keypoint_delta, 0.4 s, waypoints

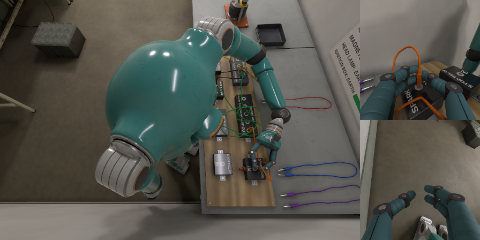R -337 1220 62, -54 74 40, 8 -43 90, 17, tips 0 -18 145, 12 16 146, -12 16 146. L 273 718 77, -49 13 -86, -86 4 50, 4, tips 0 10 144, 12 -10 146, -12 -13 147. Base. Camera 1580, -5 93 36, 100 5 0

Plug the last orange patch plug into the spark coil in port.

R501500499499503497500499505t500500500i500500501m500500501 L499521502504503499496504504t500467478i500527485m500530484 B500500500
